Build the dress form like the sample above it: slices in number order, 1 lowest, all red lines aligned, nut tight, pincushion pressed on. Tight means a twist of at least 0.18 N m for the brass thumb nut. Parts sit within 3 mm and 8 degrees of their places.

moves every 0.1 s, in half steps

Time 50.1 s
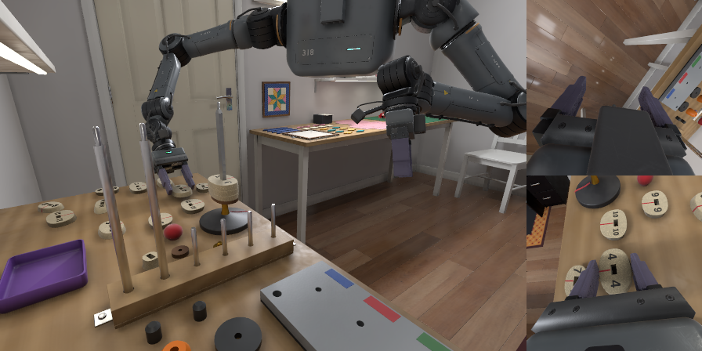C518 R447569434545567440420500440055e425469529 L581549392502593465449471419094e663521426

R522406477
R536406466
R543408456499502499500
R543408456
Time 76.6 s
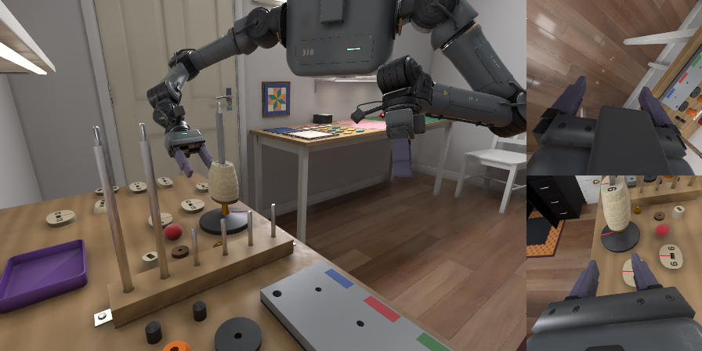C518 R464556424554558439426500433057e430482535 L580549392502593465449471419094e663521426

R469544548494490494500
R482526530497494497500
hold
R500502500
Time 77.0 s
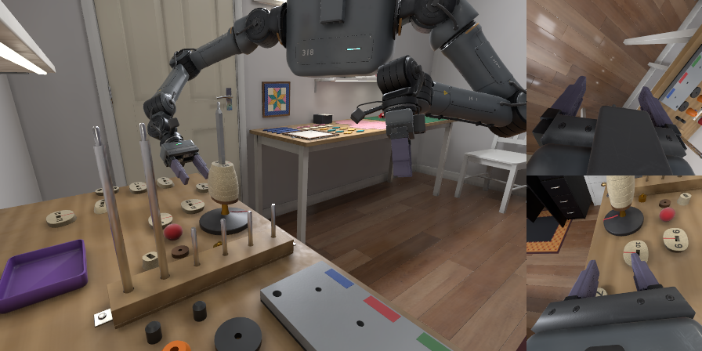C518 R459562432559554440429500430057e430481537 L580549392502593465449471419094e663521426

hold
hold
hold
B501502495
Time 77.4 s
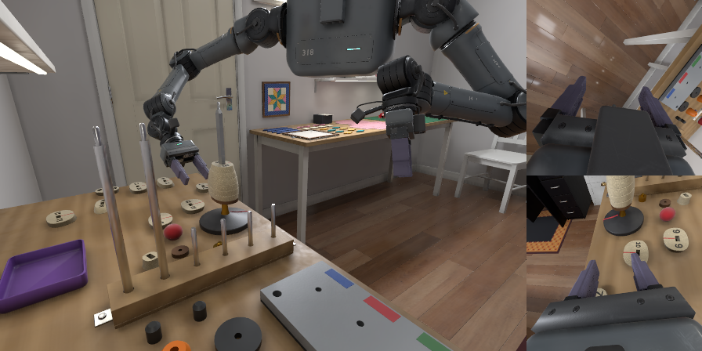C518 R459562432559554440429500430057e430481537 L580549392502593465449471419094e663521426

B503508482
B506516465
B508522451
B510526442
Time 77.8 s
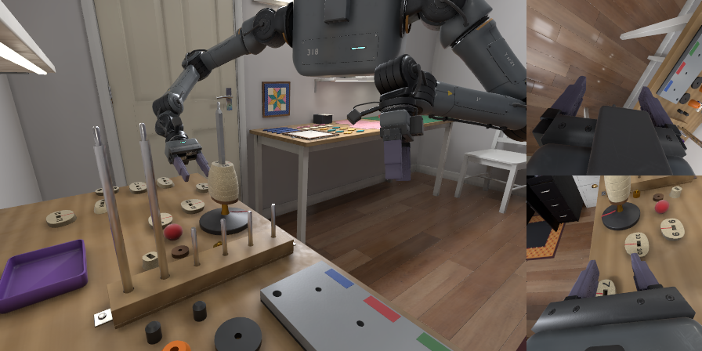C518 R458562437553554435422500437057e440481545 L575549386499593464441471424094e661521412

B510526440
B509524445
B507519456
B505512471
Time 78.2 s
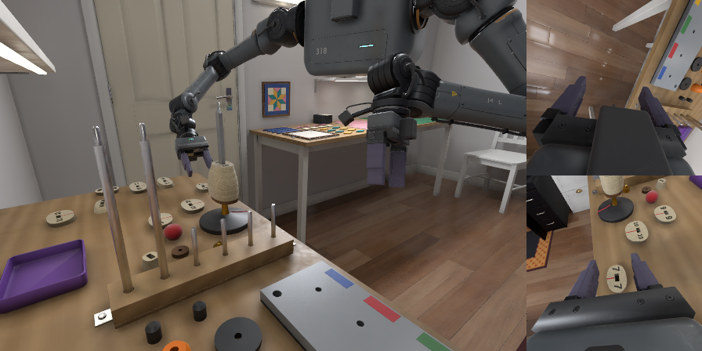C518 R459562448540554426412500452057e458481557 L564549377493593465429471436094e654521389

B502505489
hold
hold
hold
